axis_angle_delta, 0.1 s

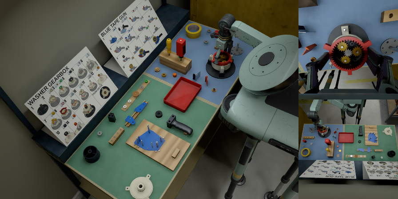R 465 -368 94, -1 1 -100, -13 -99 -1, 101. Base. Camera 39 795 1343, 40 -45 -80, -82 -56 -10

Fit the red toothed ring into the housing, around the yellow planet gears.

position: 0.0 0.0 -0.2; gripper: 9.2
base: 0.0 0.0 0.0
